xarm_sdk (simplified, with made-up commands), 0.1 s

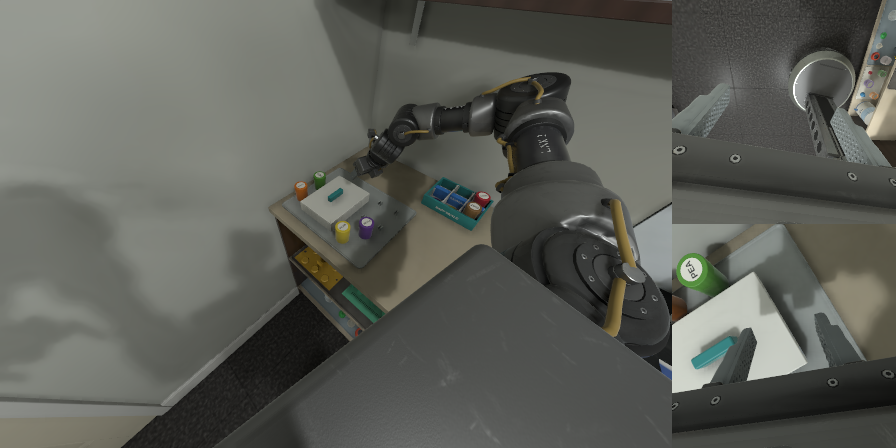R 617 -501 120, 55 -8 -83, -13 -99 1, 64. L 305 391 368, 0 0 -100, 0 -100 0, 110. Base. Head -34 50. Camera 114 -44 633, 53 -36 -77, -56 -83 0
right.set_servo_cartesian([617.1, -500.8, 120.5, 179.6, -34.0, -7.1])
right.set_gripper_position(494)
left.set_servo_cartesian([305.3, 390.9, 368.3, -179.9, 0.0, 0.0])
left.set_gripper_position(850)
base.move(0.0, 0.0, 0.0)
head.move(-34.3, 49.9)

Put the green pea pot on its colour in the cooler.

right.set_servo_cartesian([670.1, -459.3, 121.1, 179.9, -34.0, -2.5])
left.set_servo_cartesian([305.3, 391.0, 368.2, -180.0, 0.0, 0.0])
